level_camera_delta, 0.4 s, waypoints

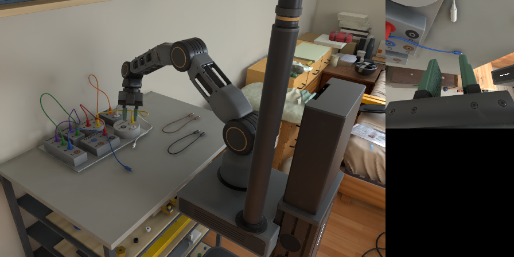R -230 639 1160, -3 89 -46, 100 7 6, 31. Base. Camera 772, 2 50 86, 100 -4 0

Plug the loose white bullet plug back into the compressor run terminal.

R513556506485512493500 B500500500
